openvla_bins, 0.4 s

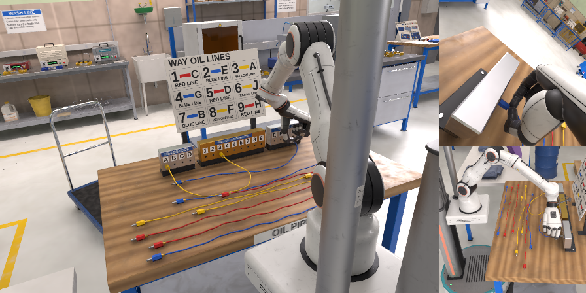R 322 -16 1328, 8 92 39, 90 -23 37, 0, tips 24 57 155, 27 75 157, 9 64 90, -15 61 80, -31 59 73. Base. Camera 590, -6 -91 -41

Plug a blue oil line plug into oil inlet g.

127 127 130 128 128 128 0 128 128 128 128 128 128 128 128 128 128 128 128 128 128 128 128 128 128
